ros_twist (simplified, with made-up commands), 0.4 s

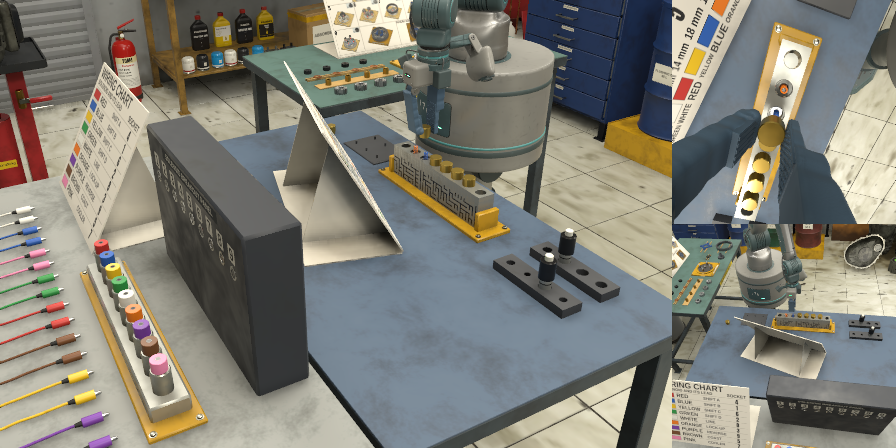R 338 241 149, -1 -1 -100, -100 0 1, 25. Base. Camera 1175 1394 726, -40 -77 -50, -88 47 -2

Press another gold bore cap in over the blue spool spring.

twist: {linear: {x: -0.006, y: 0.010, z: -0.007}, angular: {x: 0.00, y: 0.01, z: 0.00}}
gripper: {position: 0.000}
cmd_vel: {linear: {x: 0.000, y: 0.000}, angular: {z: 0.000}}
